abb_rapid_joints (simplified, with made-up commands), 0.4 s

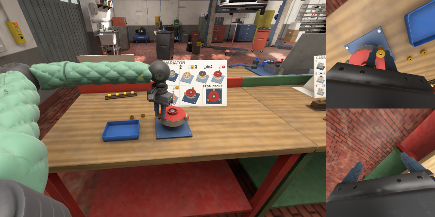R joints 114 78 -100 107 -81 102 -151, 660 -559 223, 0 0 -100, 0 100 0, 110. L joints 103 69 -99 125 -85 90 -128, 615 347 110, 0 0 -100, 6 100 0, 23. Torso joints 624. Head 31 32. Camera 137 45 505, 72 43 -54, 51 -86 0
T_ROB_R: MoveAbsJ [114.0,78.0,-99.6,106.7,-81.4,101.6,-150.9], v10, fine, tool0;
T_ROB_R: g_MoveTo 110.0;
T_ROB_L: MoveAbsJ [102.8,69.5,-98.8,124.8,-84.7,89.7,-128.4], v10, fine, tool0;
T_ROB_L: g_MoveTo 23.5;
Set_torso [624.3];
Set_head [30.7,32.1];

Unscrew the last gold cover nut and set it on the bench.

T_ROB_L: MoveAbsJ [103.0,69.4,-99.0,124.9,-84.8,89.7,-77.8], v10, fine, tool0;
T_ROB_L: g_MoveTo 0.0;
Set_head [30.6,32.1];
